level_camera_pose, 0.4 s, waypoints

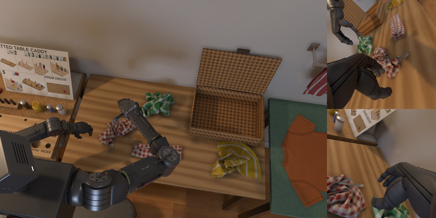R -198 1259 626, -1 100 -1, -45 0 89, 37, tips 11 14 104, 18 64 106, 0 63 106, -11 63 102, -23 65 91. L -397 1311 510, 0 100 0, -93 0 -37, 34, tips 13 -16 104, 18 -63 105, 3 -64 105, -10 -64 102, -23 -66 92. Base. Camera 1420, 1 89 45, 100 -1 0
R450815407499600499455500589037t500500500i500500500m500500500r500500500l500500500 L401828377500600500407500463034t500500500i500500500m500500500r500500500l500500500 B500500500

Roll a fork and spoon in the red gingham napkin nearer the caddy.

R464828404499600499455500589037t501500501i499499500r500500501 L419830393500600500400500497036t500501500i500499500
